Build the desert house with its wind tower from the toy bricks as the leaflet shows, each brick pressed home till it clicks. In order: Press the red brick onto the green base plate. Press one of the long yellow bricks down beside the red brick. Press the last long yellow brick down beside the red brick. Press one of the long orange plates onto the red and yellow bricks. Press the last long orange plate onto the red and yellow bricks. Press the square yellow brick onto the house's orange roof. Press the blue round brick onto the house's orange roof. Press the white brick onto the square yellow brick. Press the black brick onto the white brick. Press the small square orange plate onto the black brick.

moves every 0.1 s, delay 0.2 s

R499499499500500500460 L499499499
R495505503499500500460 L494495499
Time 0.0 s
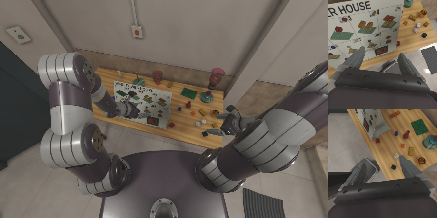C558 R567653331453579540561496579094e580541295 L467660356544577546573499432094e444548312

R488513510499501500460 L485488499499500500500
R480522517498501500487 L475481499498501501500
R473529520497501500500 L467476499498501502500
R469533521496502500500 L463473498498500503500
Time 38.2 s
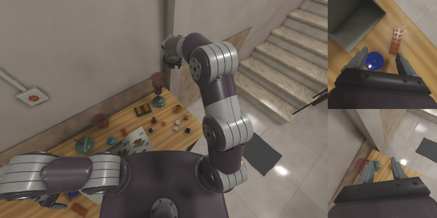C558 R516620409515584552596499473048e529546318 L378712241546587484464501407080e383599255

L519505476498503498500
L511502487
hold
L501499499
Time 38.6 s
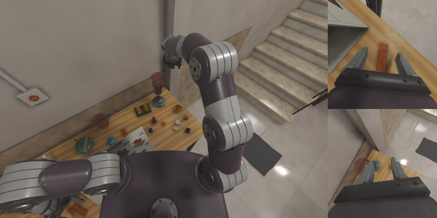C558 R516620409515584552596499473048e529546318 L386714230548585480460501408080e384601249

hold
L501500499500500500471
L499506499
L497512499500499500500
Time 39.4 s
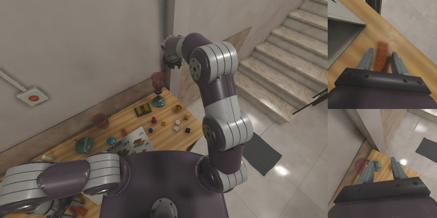C558 R516620409515584552596499473048e529546318 L386720230549585480461500408051e384607249

hold
hold
hold
hold
hold
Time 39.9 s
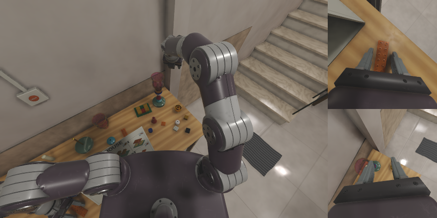C558 R516620409515584552596499473048e529546318 L386721230548585480461500408051e384608248

L501499501
hold
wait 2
L501500499500500500466
hold
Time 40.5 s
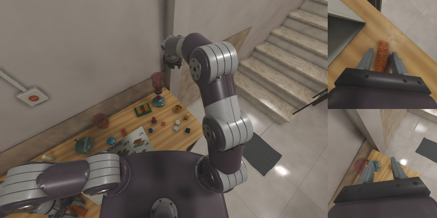C558 R516620409515584552596499473048e529546318 L386721230548585480461500408051e384608249

L501499500
hold
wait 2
L501485500
L500469501500499501500
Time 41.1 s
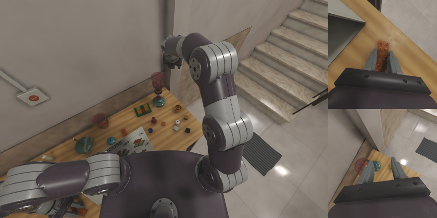C558 R516620409515584552596499473048e529546318 L386721230548585480461500408031e384608249

L495458507501498503500
L489454515501496505500
L483455523501495506500
L479458529501494507500
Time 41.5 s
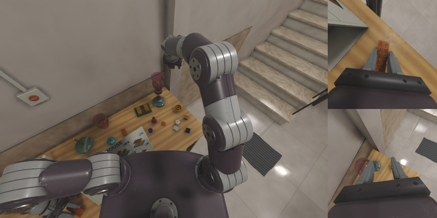C558 R516620409515584552596499473048e529546318 L384708233545587481462499407031e386591251

L478462535502494508500
L479467540503494508500
L482470544503493508500
L487473547504493508500
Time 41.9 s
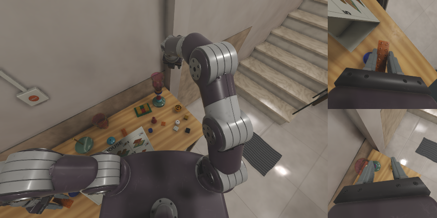C558 R516620409516584552596499473048e529546318 L375690246536592485471496405031e389576260

L494477550505493506500
L501481551505493505500
L510484552504493503500
L518487551504493500500
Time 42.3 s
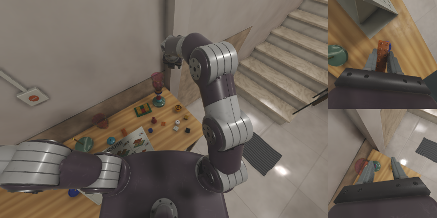C558 R516620409515584552596499473048e529546318 L370680267527596492481498402031e394566270

L524490550504493499500
L528493549504493499500
L531495547504494498500
L533496545504494497500
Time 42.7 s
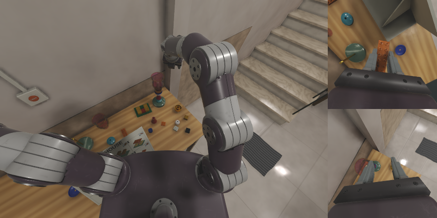C558 R516620409516584552596499473048e529546318 L378675289526597499491501400031e401561281

L535498545503494497500
L535499544502494497500
L536501543502494498500
L537502543502495498500
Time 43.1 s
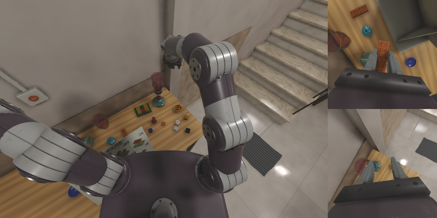C558 R516620409515584552596499473048e529546318 L392674309529596504500504400031e407559291

L536503542502495498500
L536504542502495497500
L536505542502495498500
L537506542502495498500
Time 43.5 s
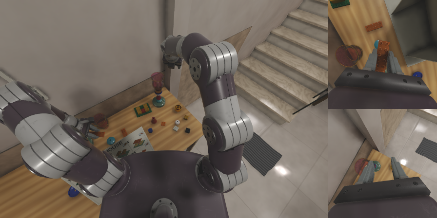C558 R516620409515584552596499473048e529546317 L407676328531595507508505400031e415560302

L538507542502495499500
L537508542503495499500
L538509541503495499500
L537511541502494499500
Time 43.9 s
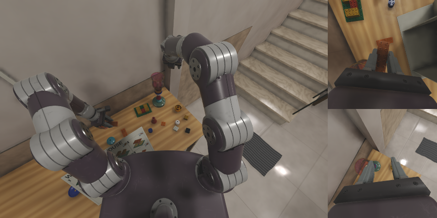C558 R516620409515584552596499473048e529546317 L423679346531594510515505401031e424564313

L537512541503494499500
L536513540504495499500
L536515540504495499500
L536517539504494500500
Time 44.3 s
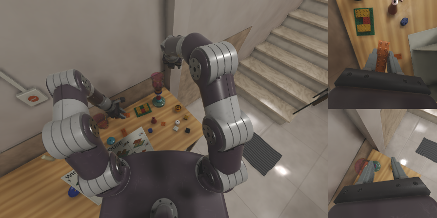C558 R516620409515584552596499473048e529546317 L438685364531594515523508403031e433571324

L535519538504494500500
L534522537504493500500
L530528533505493499500
L526533528505494499500
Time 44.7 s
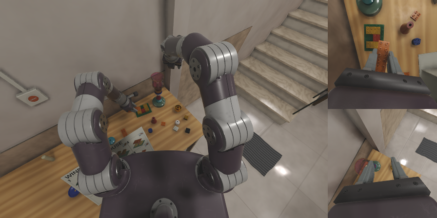C558 R516620409515584552596499473048e529546317 L453694381529593521531511406031e443582333

L516530517503496500500
L507524506502498500500
L502514502
L501505500
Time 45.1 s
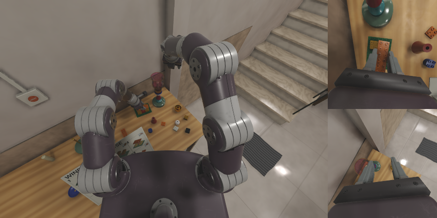C558 R516620408515584552596499473048e529546316 L462707390528592527538515409031e448597337

L500501499
hold
hold
L501499499
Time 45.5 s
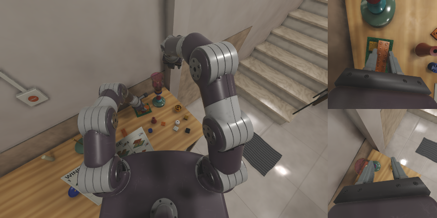C558 R516620408515584552596499473048e529546317 L462710391528592528538516409031e448598337

hold
hold
L500499498
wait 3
L500503498500499500500
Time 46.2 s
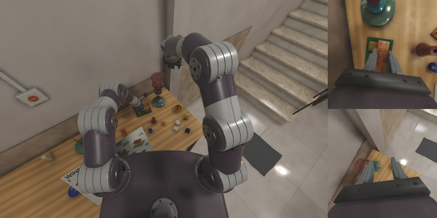C558 R516620408515584552596499473048e529546317 L462710391528592528538516409031e448598337

L500507498500498500500
L500506498
L500503499
L498501500
L496501500
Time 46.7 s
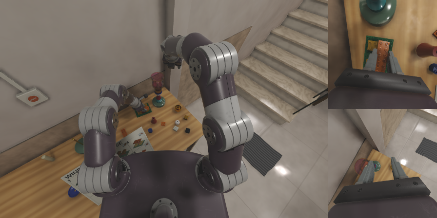C558 R516620408515584552596499473048e529546317 L462713391528592528540516410031e448601337

L497503500498500494500
L499504500495500488500
L499505499495500486500
L499506499495500487500
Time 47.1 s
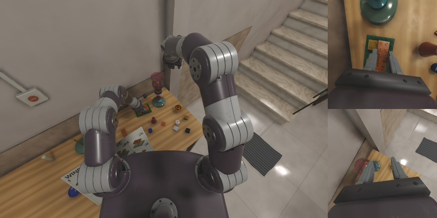C558 R516620408515584552596499473048e529546317 L460714391533591526541511409031e444604338

L500510498497500492500
L501514498498499499500
L502517497
hold
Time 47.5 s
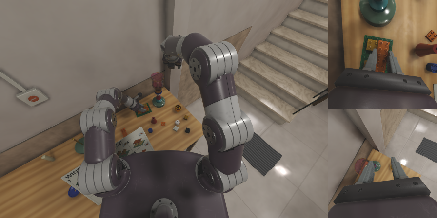C557 R516620409515584553596499473048e529546318 L460715393547585521541500409031e440611340

L502509497
L502503497
L502501497
hold
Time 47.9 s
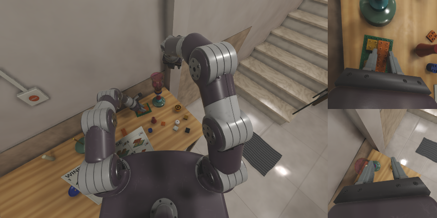C558 R516620409515584552596499473048e528546318 L460715393547586521542499409031e440610340

hold
L501501497500500500500
L501501497
hold
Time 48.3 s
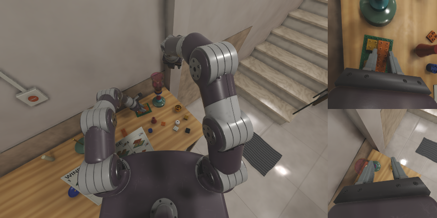C558 R516620409515584552596499473048e529546317 L460715392547586521542499409031e440610339

L501501498500500500540
L501501498500500500540
L501501498500500500540
L501501498500500500540
L501501498500500500540
L501499499500500500537
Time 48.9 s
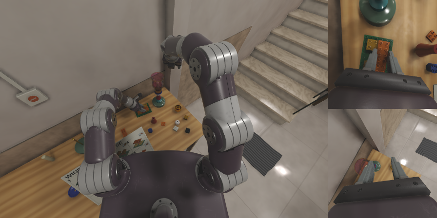C558 R516620409515584552596499473048e529546317 L460715391547586521542499409042e440610339

hold
hold
hold
hold
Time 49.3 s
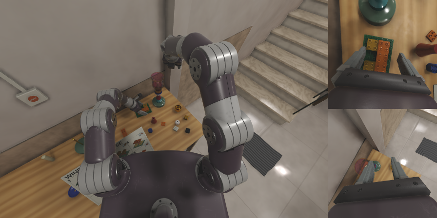C558 R516620408515584552596499473048e529546317 L460716391547586520542499409094e440610339

L500486499500500501500
L498475496499500502500
L490476484496499506500
L480483471492498510500
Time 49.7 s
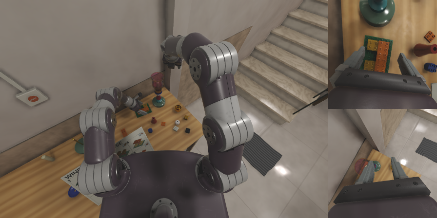C558 R516620408515584552596499473048e529546317 L460711390546587520542499409094e440604338

L473495463490498512500
L470505458490498513500
L469509456491498514500
L471510455491498514500
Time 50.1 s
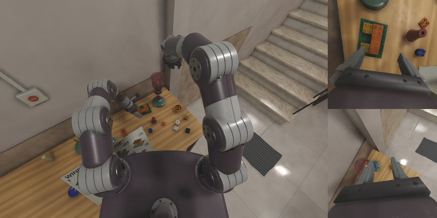C558 R516620408515584552596499473048e529546317 L449708376530595510546494411094e438593337

L472510454492497513500
L474509453494497513500
L476509453496498512500
L478508455498498510500
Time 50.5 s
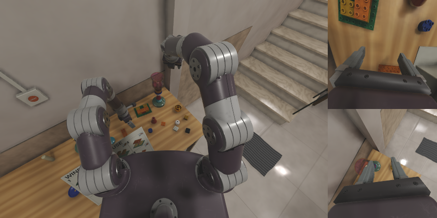C558 R516620408515584552596499473048e529546317 L437712356511599500550494414094e435589335

L484506463500498507500
L491504473501499504500
L497502483
hold
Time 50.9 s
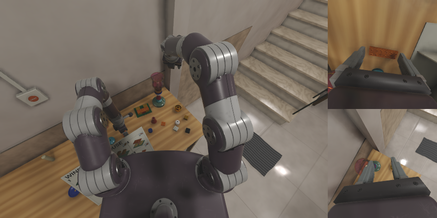C558 R516620409515584552596499473048e529546317 L429715341501600499553499415094e432589333

L501500497
hold
hold
L499505500
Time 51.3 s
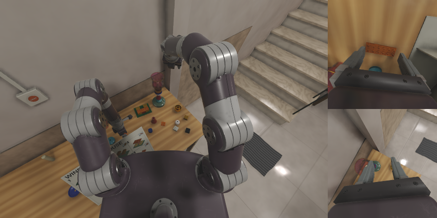C558 R516620409515584552596499473048e529546317 L429716339500600499553499415094e432589332

L497511501500501500500
L498512501
L500510500
L501506499
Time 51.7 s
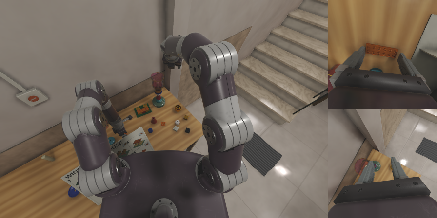C558 R516620409515584552596499473048e529546317 L428720340500600499552499415094e431593333

L501503499
hold
hold
hold
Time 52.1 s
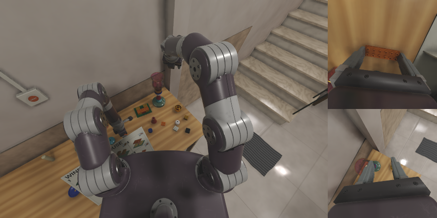C558 R516620409515584552596499473048e529546317 L428722340500600499552499415094e431595333

L500499499500500500481
hold
hold
hold
hold
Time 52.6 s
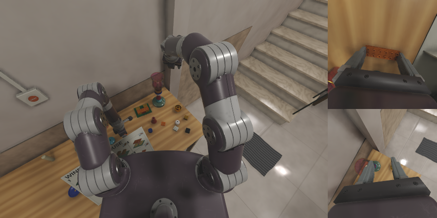C558 R516620409515584552596499473048e529546317 L428722340500600499552499415088e430595333

hold
L501487499
L501474501500502500500
L502469505500507500500
Re500500501 L502472509499513500500e505476498
L502479513498516499500
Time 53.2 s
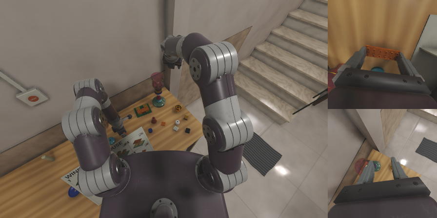C558 R516620409515584552596499473048e529546317 L428713342500600499548499412088e431586333

L501484515498517500500
L502488518499518499500
L503491518500518498500
L503493519500517498500
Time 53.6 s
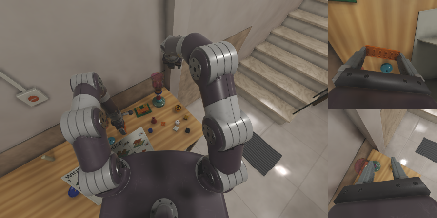C558 R516620409515584552596499473048e529546317 L429706348501600496523496403088e433581333

L503493520500517498500
L504494519501516497500
L504495518502515497500
L503496515502513497500
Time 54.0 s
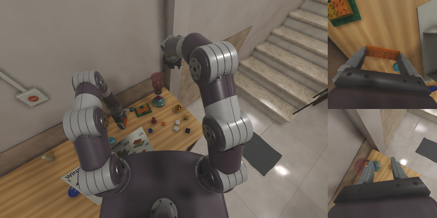C558 R516620409515584552596499473048e529546317 L430703357504600496497496400088e434581334

L503498510501509498500
L502498505501504499500
L501498501501501500500
hold
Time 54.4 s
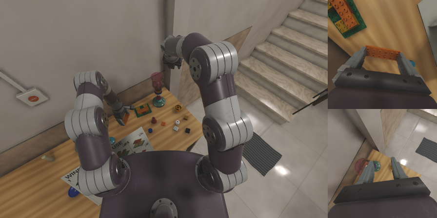C558 R516620408515584552596499473048e529546317 L431703362507600497483498402088e434582335

hold
B500500499
B501501489
B504503472
B506504456
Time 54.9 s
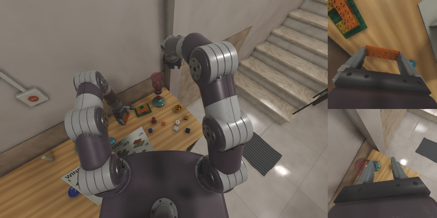C558 R516620409515584552596499473048e529546317 L431702362507600498482499402088e435582336

B506504448
B506504449
B505504460
B503502478
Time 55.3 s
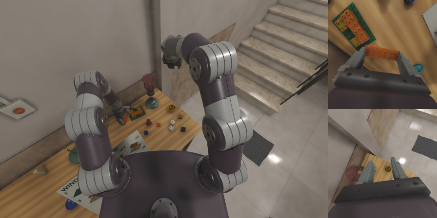C558 R516621409515584552596499473048e530546317 L431703362507600497483499402088e436582336

hold
hold
hold
hold
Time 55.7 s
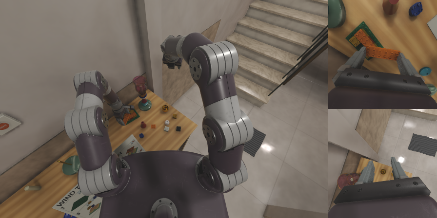C558 R516620408515584552596499473048e529545317 L431702362507600497483499402088e434582335

hold
L503500503501504499500
L505500506501509498500
L506501509502513498500
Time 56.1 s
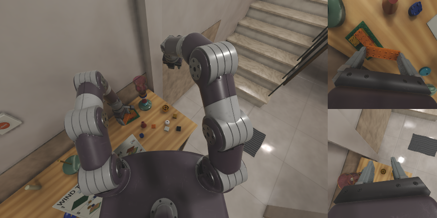C558 R516621409515584552596499473048e529546317 L431703363507600498482499402088e434582335

L507501511502516497500
L507501512503517497500
L506501513503517497500
L505501513503516497500
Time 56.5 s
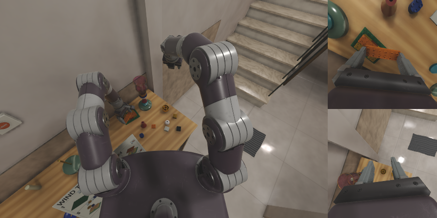C558 R516620408515584552596499473048e529546317 L433703367511599498461503408088e435585336

L503500514503516497500
L499499515503517497500
L495498517503517497500
L489500518502515496500
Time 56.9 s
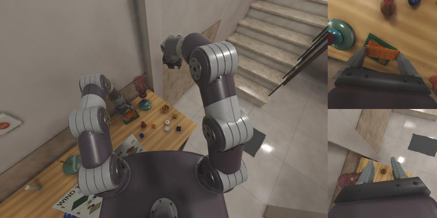C558 R516620408515584552596499473048e529546317 L435704374516599499439509421088e435589338

L484504517500514494500
L487510511499509495500
L493515505500504498500
L498512501
